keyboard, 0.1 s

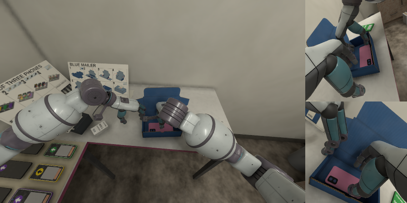R 46 545 368, 0 100 1, -3 -1 100, 56, tips 21 20 153, 30 96 154, 6 97 154. L -105 512 355, 2 100 4, -94 3 -33, 69, tips 21 -13 153, 30 -102 154, 5 -103 154. Base. Head -2 47. Camera 651, 0 73 69, 100 0 0

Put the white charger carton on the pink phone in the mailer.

R> x1
